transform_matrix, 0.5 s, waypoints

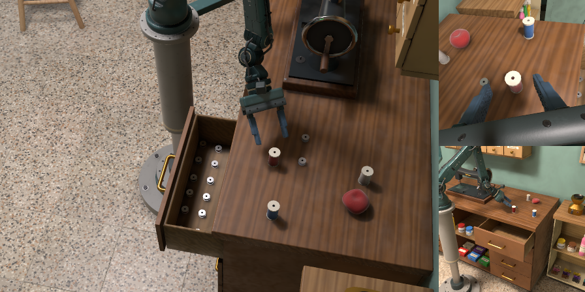R 488 20 859, 75 -20 -63, -26 -97 0, 66. Camera 1182 -608 2087, -49 33 -81, 55 83 0
matrix: 0.610 -0.255 0.750 0.488 -0.160 -0.967 -0.199 0.020 0.776 0.001 -0.630 0.859; gripper: 0.066

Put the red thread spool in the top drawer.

matrix: 0.610 -0.255 0.750 0.517 -0.161 -0.967 -0.198 0.011 0.776 0.000 -0.631 0.812
